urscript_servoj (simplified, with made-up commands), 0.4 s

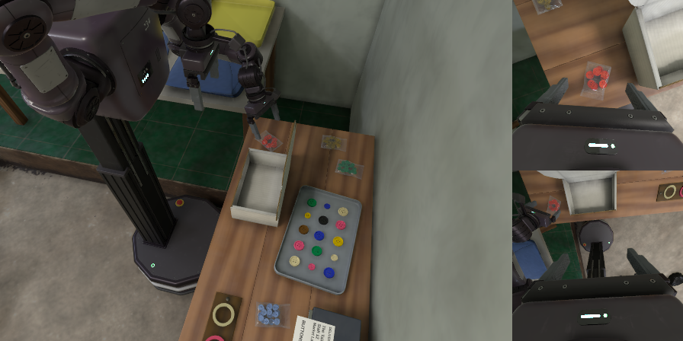R joints 159 24 -113 128 -53 54 -161, 304 -46 453, 0 0 -100, 0 -100 0, 110. L joints -10 30 -4 115 -68 -56 63, 410 207 82, 34 -15 -93, -41 -91 0, 110. Torso joints 942. Base. Camera 568 -634 997, -14 56 -81, 97 23 0
right: servoj([2.7803, 0.4204, -1.9734, 2.2331, -0.9266, 0.9338, -2.8091])
right: rq_move(0)
left: servoj([-0.1732, 0.5278, -0.0762, 2.0091, -1.1857, -0.9723, 1.1079])
left: rq_move(0)
set_torso([0.942])
set_base([0.000, 0.000, 0.0000])

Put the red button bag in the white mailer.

left: servoj([-0.1877, 0.5329, -0.0953, 1.9886, -1.1131, -0.9649, 1.0509])
left: rq_move(12)
set_base([0.000, 0.000, 0.0002])
